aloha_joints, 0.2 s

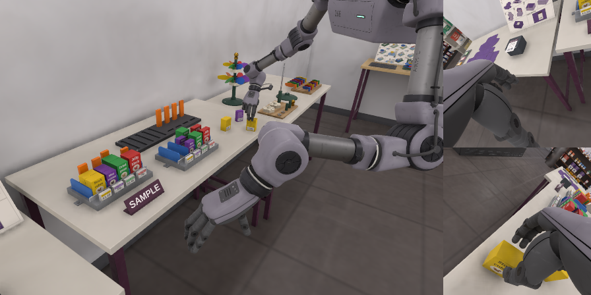R joints -16 51 52 109 -67 -120, 171 -586 78, 0 0 -100, 47 88 0, 43, tips 15 19 124, 23 76 125, 5 77 125, -11 40 65, -27 38 58. L joints 0 21 100 19 -62 4, 487 386 220, 0 0 -100, -100 0 0, 96, tips 15 12 123, 26 -105 124, 5 -106 125, -16 -106 122, -40 -102 103. Torso joints 740. Base. Camera 562 820 660, -14 -87 -47, -99 14 4
[-0.002, 0.369, 1.743, 0.330, -1.085, 0.070, 1.00, 0.015, 0.012, 0.123, 0.026, -0.105, 0.124, 0.005, -0.106, 0.125, -0.016, -0.106, 0.122, -0.040, -0.102, 0.103, -0.286, 0.897, 0.900, 1.897, -1.162, -2.095, 0.44, 0.015, 0.019, 0.124, 0.023, 0.076, 0.125, 0.005, 0.077, 0.125, -0.011, 0.040, 0.065, -0.027, 0.038, 0.058, 0.740, 0.000, 0.000, 0.000]

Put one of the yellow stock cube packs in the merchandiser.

[-0.002, 0.369, 1.743, 0.331, -1.085, 0.070, 1.00, 0.015, 0.012, 0.123, 0.026, -0.105, 0.124, 0.005, -0.106, 0.125, -0.016, -0.106, 0.122, -0.040, -0.102, 0.103, -0.218, 0.859, 0.809, 1.851, -1.191, -2.138, 0.48, 0.015, 0.016, 0.124, 0.023, 0.077, 0.125, 0.005, 0.077, 0.126, -0.011, 0.040, 0.067, -0.027, 0.038, 0.060, 0.740, 0.000, 0.000, 0.000]
